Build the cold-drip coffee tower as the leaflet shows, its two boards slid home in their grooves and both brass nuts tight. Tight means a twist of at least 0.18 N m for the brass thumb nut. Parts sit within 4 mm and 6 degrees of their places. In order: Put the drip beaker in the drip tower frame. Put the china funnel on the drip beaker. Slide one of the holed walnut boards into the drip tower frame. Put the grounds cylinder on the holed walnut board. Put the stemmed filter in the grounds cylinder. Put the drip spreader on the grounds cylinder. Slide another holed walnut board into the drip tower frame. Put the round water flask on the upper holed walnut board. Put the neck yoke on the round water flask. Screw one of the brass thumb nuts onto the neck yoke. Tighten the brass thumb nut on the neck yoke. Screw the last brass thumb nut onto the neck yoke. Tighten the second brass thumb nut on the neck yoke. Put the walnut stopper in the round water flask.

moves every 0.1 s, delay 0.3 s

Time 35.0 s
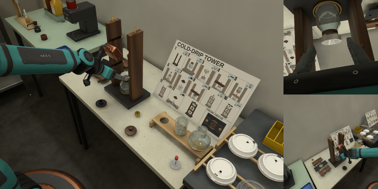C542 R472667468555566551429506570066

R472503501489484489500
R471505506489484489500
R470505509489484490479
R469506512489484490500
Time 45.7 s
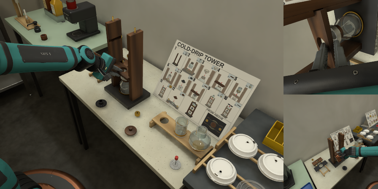C542 R474664470555566551452575455015

R505499504
R504499504
R503498502
hold
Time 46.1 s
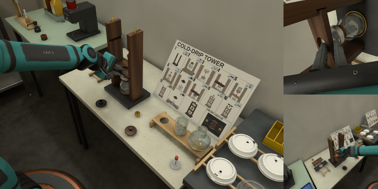C542 R476664472555566551452575455015

hold
hold
R500499500501500499510
hold
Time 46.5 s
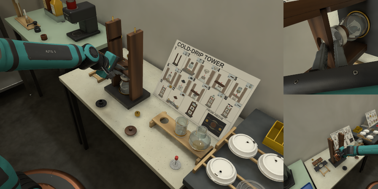C542 R477664473555566551452575455015

R500499499500500500500
hold
hold
hold
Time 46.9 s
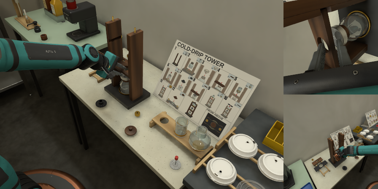C542 R477664473556566551452575455025

R493491494
R487484485
R482477469498502501500
R483476455495504502504
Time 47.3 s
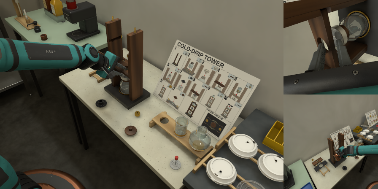C542 R477664473555566551452575455025

R494479444491505505500
R508483438488506507518
R524489439486507509500
R536493442485508509516
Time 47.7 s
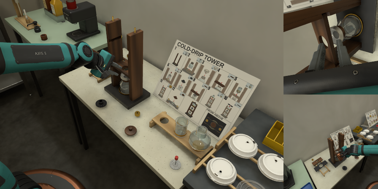C542 R473658464556568548451574454026

R546498448484508510500
R552500452484508510512
R556503456485508511500
R557505459485508511504
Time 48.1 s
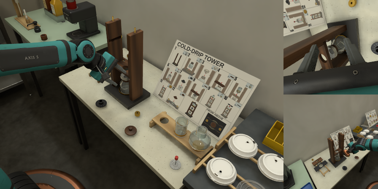C542 R479653443552579533441561448060

R558508462485509512500
R559510464485510512500
R560512465486510512500
R560513466487511512500
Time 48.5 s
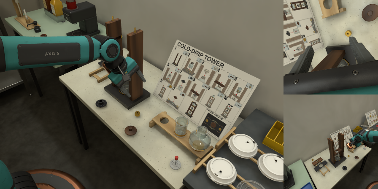C542 R498654428543589514429543444076

R559515467487512513500
R557516470488512513500
R549516474489511512500
R539513479492510510500
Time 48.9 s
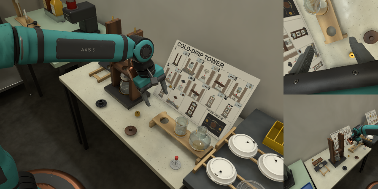C542 R518658416530595494418522447076

R523508487495506506500
R511503493497503503500
hold
hold
